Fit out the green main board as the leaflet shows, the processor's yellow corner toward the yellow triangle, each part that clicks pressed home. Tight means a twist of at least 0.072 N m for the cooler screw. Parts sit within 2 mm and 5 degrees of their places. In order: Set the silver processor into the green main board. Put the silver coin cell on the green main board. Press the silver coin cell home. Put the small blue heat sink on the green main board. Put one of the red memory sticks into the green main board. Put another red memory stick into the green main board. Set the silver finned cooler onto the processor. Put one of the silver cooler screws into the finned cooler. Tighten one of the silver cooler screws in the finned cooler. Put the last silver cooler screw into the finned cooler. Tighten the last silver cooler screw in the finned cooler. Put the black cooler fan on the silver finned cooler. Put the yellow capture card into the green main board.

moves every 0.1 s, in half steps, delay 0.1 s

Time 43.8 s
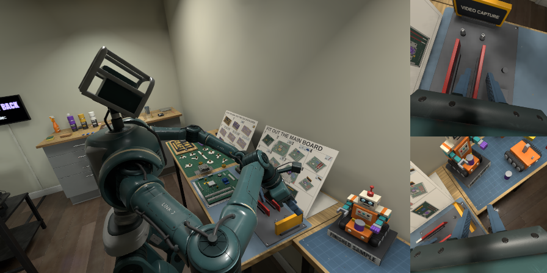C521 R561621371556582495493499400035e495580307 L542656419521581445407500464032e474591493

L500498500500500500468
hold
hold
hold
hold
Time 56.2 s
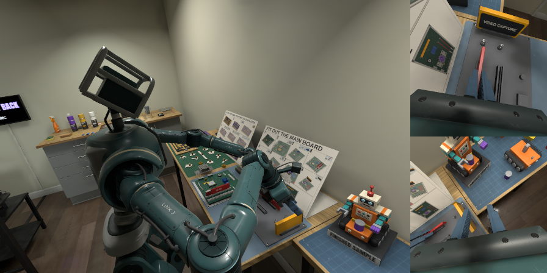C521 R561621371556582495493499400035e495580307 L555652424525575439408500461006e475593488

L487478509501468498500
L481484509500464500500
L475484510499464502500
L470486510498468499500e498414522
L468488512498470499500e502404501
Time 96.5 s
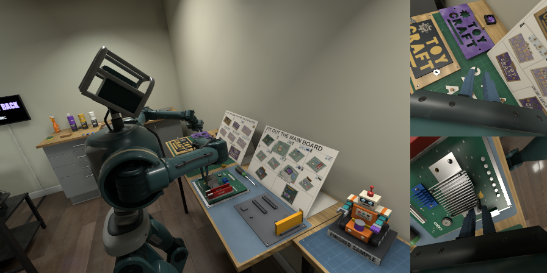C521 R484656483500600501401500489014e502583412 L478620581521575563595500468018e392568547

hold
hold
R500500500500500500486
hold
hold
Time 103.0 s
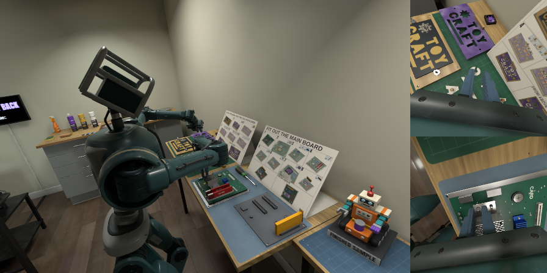C521 R484654483500600501590500543014e502584412 L478620581521575563595500468018e392568547

R500500500501398498500
R500500500498398499500
R500500500498396499500
R500500500500396500500
R500500500500398500500
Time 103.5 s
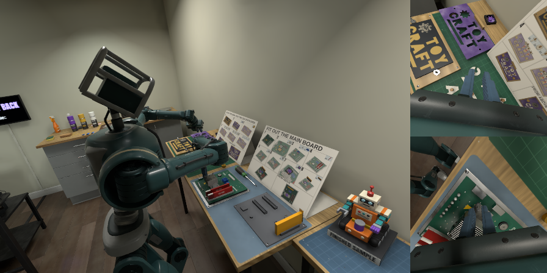C521 R484654483500600501515499599014e502583412 L478620581521575563595500468018e392568547

R500500500500398500500
R500500500500396500500
R500500500500396500500
R500500500498396499500
R500500500499396498500
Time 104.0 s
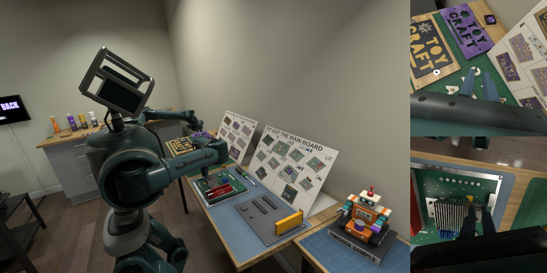C521 R484654483500600501420500560014e502583412 L478620581521575563595500468018e392568547

R500500500500398500500
R500500500500398500500
R500506500500420500500
R500514500500460500500
R500514500
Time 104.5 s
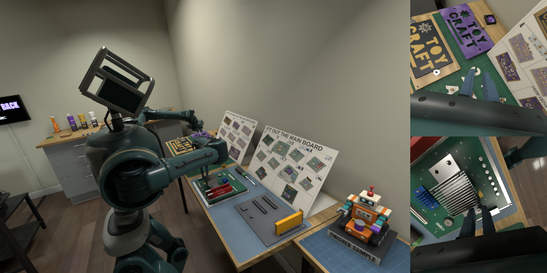C521 R484655483500600501401500489014e502583412 L478620581521575563595500468018e392568547

hold
hold
hold
R500500500500500500486
hold
hold
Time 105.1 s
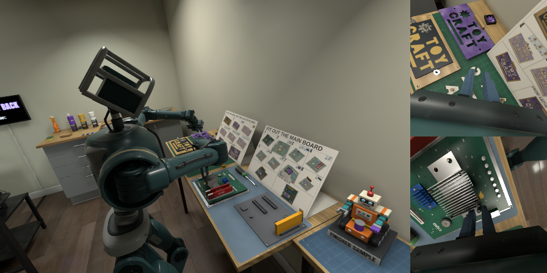C521 R484656483500600501401500489008e502583412 L478620581521575563595500468018e392568547

hold
R502500501500524500500
R502500501500566500500
R502500501500594500500
R502500501500602500500
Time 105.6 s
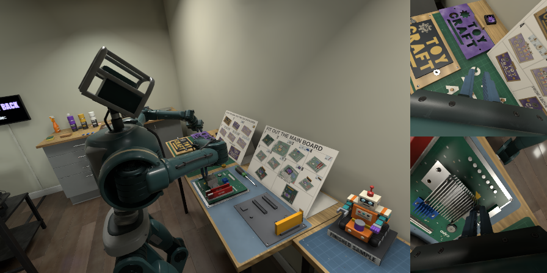C521 R484656483500600500402500521007e502584412 L478620581521575563595500468018e392568547

R502500501500604500500
R502500501500604500500
R502500501500604500500
R502500501500604500500
R502500501500602500500
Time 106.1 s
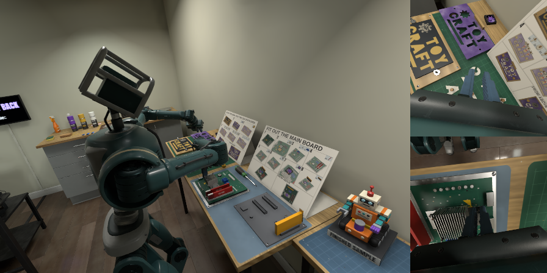C521 R483656483500600500462500593007e502584412 L478620581521575563595500468018e392568547

R502500501501602498500
R502500499501604498500
R502500499500604500500
R502500499500604500500
R502500499500604500500
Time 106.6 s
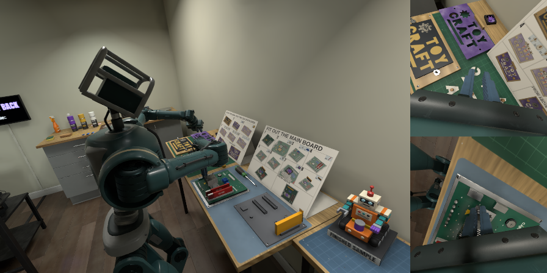C521 R483656483500600500555500583007e502585412 L478620581521575563595500468018e392568547

R502500499500602500500e501510496
R502500499500602500500
R502500499500604500500
R502500499500604500500
R502500499500604500500
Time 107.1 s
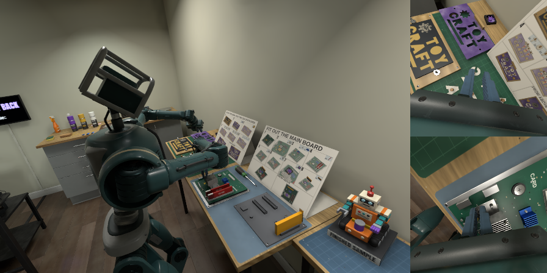C521 R484656483500600501600500491007e502587412 L478620581521575563595500468018e392568547

R501500498500604500500
R501500498500602500500
R501500498500602500500
R500498500499604502500
R500498500499604502500
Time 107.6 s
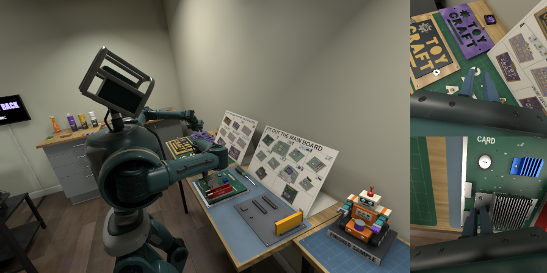C521 R484656483500600501548501413007e502589411 L478620581521575563595500468018e392568547

R500498500500604500500
R500498500500602500500
R500498500500602500500
R500498500500604500500
R500498500500604500500
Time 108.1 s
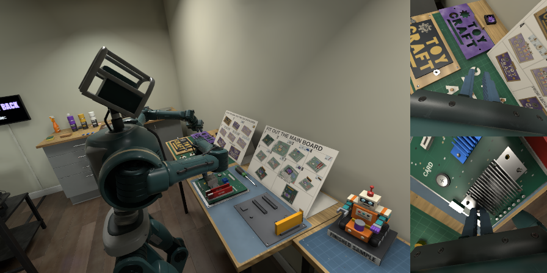C521 R484657483500600500455500411007e502591411 L478620581521575563595500468018e392568547

R500498500501604502500
R499498502501580502500
R501498502500538500500
hold
hold
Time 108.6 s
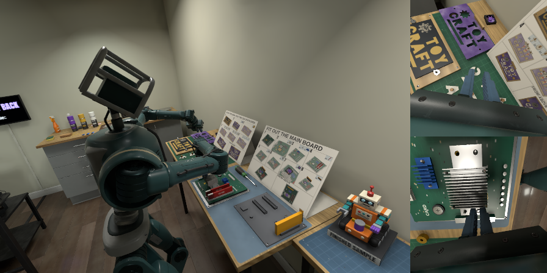C521 R484657483500600500414500449007e501592411 L478620581521575563595500468018e392568547

R501498502502500501510
R501498502502500501507
hold
hold
R499500498
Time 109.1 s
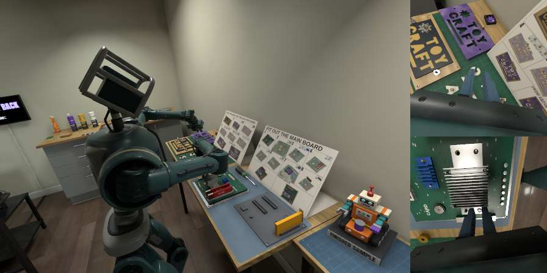C521 R484656483500600501414500449014e501592411 L478620581521575563595500468018e392568547

R499492498
R500484500500492500500
R500488500501456498500
R500496500499418498500
R500500500498400499500
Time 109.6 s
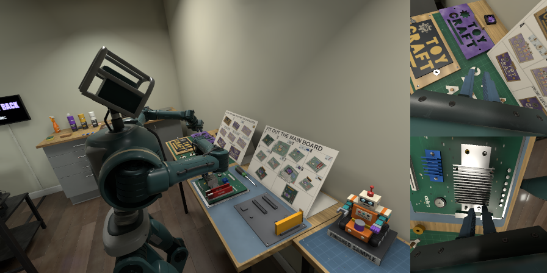C521 R484654483500600501435501424014e502590411 L478620581521575563595500468018e392568547

R500500500500396500500
R500500500500396500500
R500500500500398500500
R500502500500398500500
R500502500501396498500
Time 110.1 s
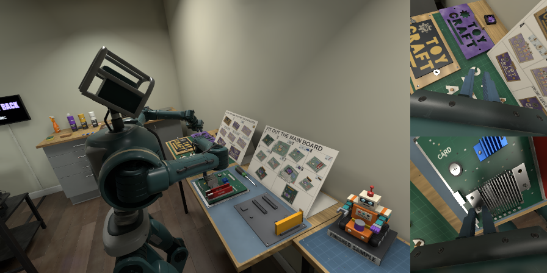C521 R484654483500600501516501401014e502588411 L478620581521575563595500468018e392568547

R500500500501396498500
R500498500498396499500
R500500500498398499500
R500500500500398500500
R500500500500396500500
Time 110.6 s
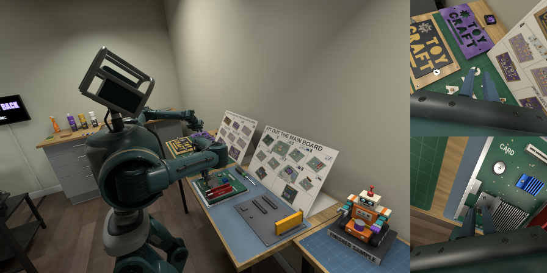C521 R484654483500600500594500467014e502586412 L478620581521575563595500468018e392568547

R500500500500396500500
R500500500500396500500
R500500500500398500500
R500500500500398500500
R500500500500396500500
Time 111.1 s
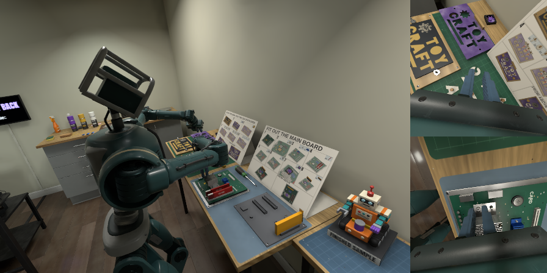C521 R484654483500600501580500560014e502585412 L478620581521575563595500468018e392568547

R500500500500396500500
R500500500500396500500
R500500500500398500500
R500500500500398500500
R500500500500396500500
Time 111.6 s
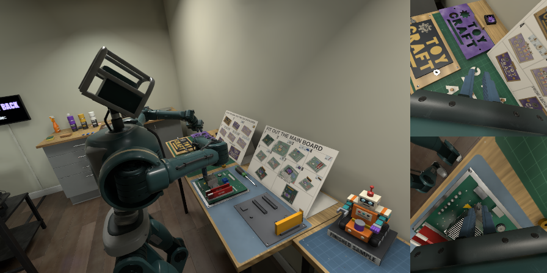C521 R484654483500600501505499600014e502584412 L478620581521575563595500468018e392568547

R500500500500396500500
R500500500501398498500
R500500500501398498500
R500500500498396499500
R500500500498396499500
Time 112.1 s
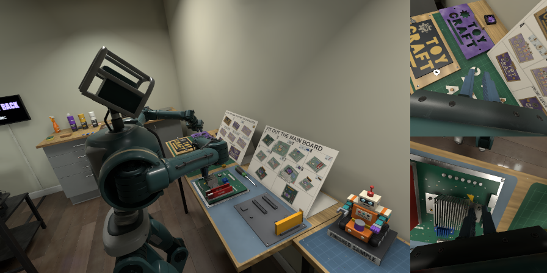C521 R484654483500600501420499560014e502583412 L478620581521575563595500468018e392568547

R500500500500396500500
R501502498500404500500
R501508498500440500500
R500514500
R499512502
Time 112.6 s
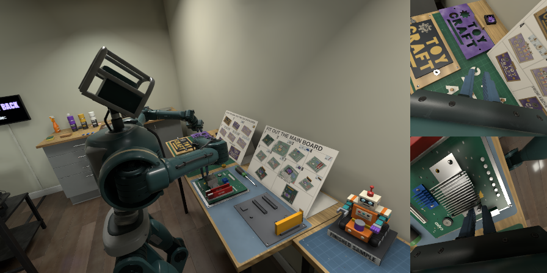C521 R484656483500600500401500489014e502583412 L478620581521575563595500468018e392568547

hold
hold
hold
R500500500500500500486
hold
hold
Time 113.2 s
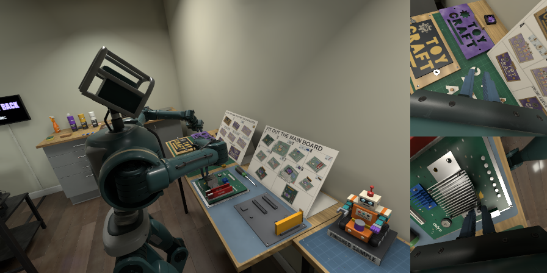C521 R484656483500600501401500489009e502584412 L478620581521575563595500468018e392568547

hold
R502500501500524500500
R502500501500564500500
R502500501500592500500
R502500501500602500500
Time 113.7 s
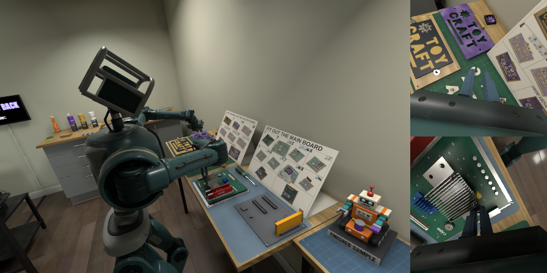C521 R483656483500600500401500511007e502584412 L478620581521575563595500468018e392568547

R502500501500604500500
R502500501500604500500
R502500501500604500500
R502500499500604500500
R502500499500604500500
